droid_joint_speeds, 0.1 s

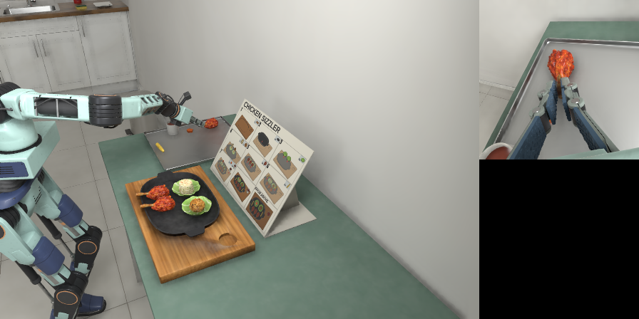R joints 23 86 70 101 -137 31 -118, 623 370 48, 51 59 -62, 75 -66 -1, 9. Torso joints 404. Base. Camera 697 -1159 807, 6 85 -53, 100 -7 -1

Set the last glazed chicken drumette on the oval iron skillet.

[0.05, -0.25, 0.07, 0.12, 0.27, 0.01, -0.04, 0.96, -0.053, 0.000, 0.000, 0.00]
